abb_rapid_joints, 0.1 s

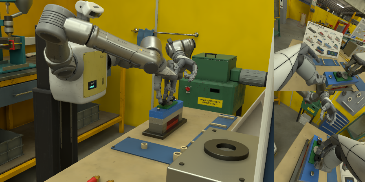R joints 118 79 -123 107 -33 41 124, 546 -194 134, 1 0 -100, 30 95 0, 21, tips 16 32 134, 26 71 136, 6 69 135, -11 46 60. L joints 55 51 -26 118 -113 63 -94, 560 17 181, -1 -81 -58, -100 2 0, 30, tips 13 -18 134, 16 -83 135, 7 -47 80, -11 -43 71. Torso joints 566. Base. Camera 963 -1408 484, -39 89 -24, 91 41 3
T_ROB_R: MoveAbsJ [118.3,78.7,-123.3,106.9,-33.5,41.0,124.1], vmax, fine, tool0;
T_ROB_R: g_MoveTo 21.2;
T_ROB_R: Set_thumb [15.5,32.3,134.4];
T_ROB_R: Set_index [25.9,70.7,135.7];
T_ROB_R: Set_middle [5.8,68.7,135.3];
T_ROB_R: Set_ring [-10.8,46.3,59.9];
T_ROB_L: MoveAbsJ [55.4,50.9,-26.3,118.0,-112.8,63.4,-94.3], vmax, fine, tool0;
T_ROB_L: g_MoveTo 30.2;
T_ROB_L: Set_thumb [13.3,-18.3,134.2];
T_ROB_L: Set_index [16.3,-82.9,135.3];
T_ROB_L: Set_middle [6.8,-46.5,79.6];
T_ROB_L: Set_ring [-10.9,-43.3,71.0];
Set_torso [566.4];
Set_base [0.0,0.0,0.0];

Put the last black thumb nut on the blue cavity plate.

T_ROB_R: MoveAbsJ [109.7,73.5,-114.2,97.1,-26.9,60.5,97.5], vmax, fine, tool0;
T_ROB_R: g_MoveTo 27.3;
T_ROB_R: Set_thumb [15.0,27.8,134.4];
T_ROB_R: Set_index [25.8,75.3,135.7];
T_ROB_R: Set_middle [5.8,73.7,135.3];
T_ROB_R: Set_ring [-10.8,45.8,61.4];
T_ROB_L: MoveAbsJ [55.4,50.9,-26.2,118.0,-112.7,63.4,-94.3], vmax, fine, tool0;
T_ROB_L: g_MoveTo 30.3;
T_ROB_L: Set_thumb [13.1,-17.5,134.1];
T_ROB_L: Set_middle [6.8,-47.2,79.1];
T_ROB_L: Set_ring [-10.9,-43.3,71.1];
Set_base [0.0,0.1,0.0];
